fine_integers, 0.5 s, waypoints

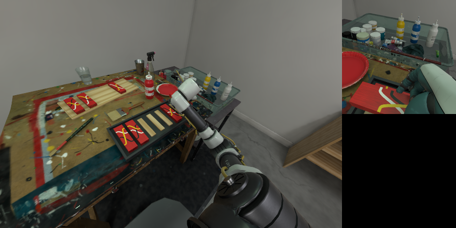R 507 -493 103, 52 2 -86, 6 -100 1, 26, tips 15 19 124, 16 73 125, 6 45 62, -10 43 56, -22 42 51. Base. Head -39 37. Camera 127 -57 510, 52 -50 -69, -62 -78 10
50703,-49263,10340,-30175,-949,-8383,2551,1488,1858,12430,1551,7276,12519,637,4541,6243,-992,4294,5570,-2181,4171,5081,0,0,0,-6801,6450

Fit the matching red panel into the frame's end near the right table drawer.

50460,-47862,6362,-30131,-1087,-8381,994,1619,3851,12034,1757,5432,12047,640,4467,6325,-1005,4321,5559,-2142,4171,5074,3,-19,-3,-6691,6515
